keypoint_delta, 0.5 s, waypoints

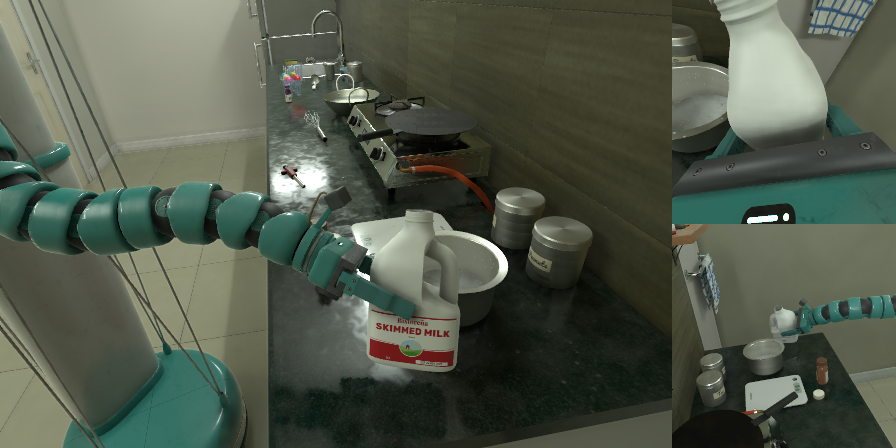R 68 355 393, 87 35 -35, -19 -42 -89, 89. Camera 485, -3 52 86, 100 7 0

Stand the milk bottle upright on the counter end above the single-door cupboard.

R433517509509469535505543525
